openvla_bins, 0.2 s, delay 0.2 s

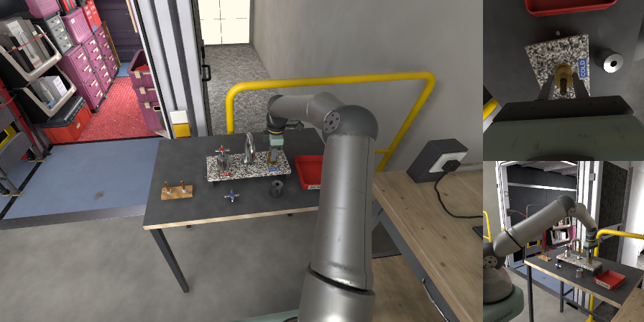R 127 -27 937, 0 71 70, 4 70 -71, 35. Base. Head -8 44. Camera 736, 0 -72 -70

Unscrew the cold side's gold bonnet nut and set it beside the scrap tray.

128 128 128 126 64 65 58 128 128 128 128 128
